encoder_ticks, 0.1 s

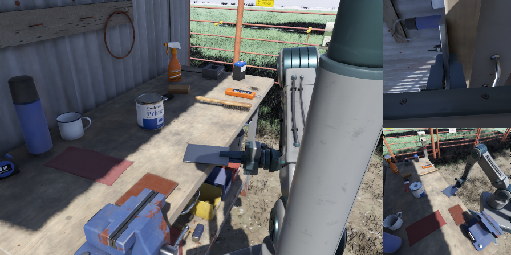R joints 26 49 -10 122 -96 -98 -82, 488 -31 903, 43 90 0, 0 0 -100, 6. Torso joints 471. Camera -219 321 1435, 83 -28 -47, -32 -95 1
2347,2609,1935,3437,957,929,1115,6,471

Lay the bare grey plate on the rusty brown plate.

2338,2573,1926,3446,949,943,1136,0,472
